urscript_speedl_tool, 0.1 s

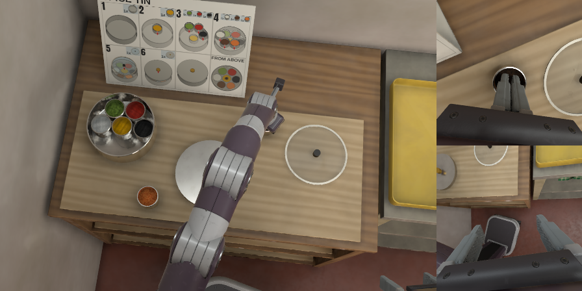R 421 1144 42, -19 90 39, 98 18 7, 94. L 150 1364 493, 15 97 19, 78 0 -63, 6. Base. Camera 1423, 1 96 29, 100 -1 0

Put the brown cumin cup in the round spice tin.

speedl(in_tool([0.000, 0.000, 0.000, 0.00, 0.00, 0.00]), a=5) # right
rq_move(0) # right
speedl(in_tool([-0.004, -0.002, 0.000, 0.00, 0.00, 0.00]), a=5) # left
rq_move(174) # left
set_base([0.000, 0.000, 0.00])
